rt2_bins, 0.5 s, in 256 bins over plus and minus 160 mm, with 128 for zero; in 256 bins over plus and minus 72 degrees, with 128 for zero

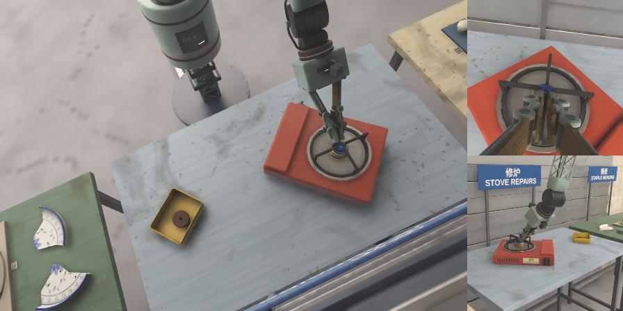R 828 238 132, 66 -1 -75, -2 -100 -1, 5. Camera 1117 -103 943, -41 4 -91, 40 91 -14

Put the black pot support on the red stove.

0 128 128 127 128 128 128 223
